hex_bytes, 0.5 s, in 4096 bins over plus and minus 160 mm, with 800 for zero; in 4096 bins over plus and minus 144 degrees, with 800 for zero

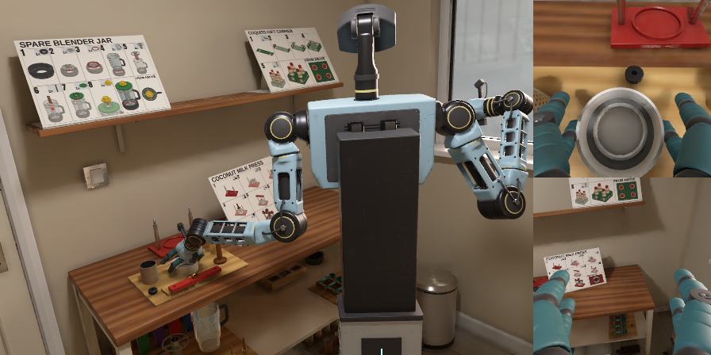R 598 247 1410, -56 20 81, 83 9 55, 112, tips 19 -66 131, 19 66 131, -19 66 131, -19 -66 131. L -356 684 1339, -44 70 56, 79 0 62, 112, tips 19 66 131, 19 -66 131, -19 -56 132, -19 51 132. Base. Camera 1588, -2 29 96, 100 8 0

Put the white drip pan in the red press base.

8008008008008008000008008008008008008008008008008008008009298157507FB800805000800800800800800800800800800800800800800800800
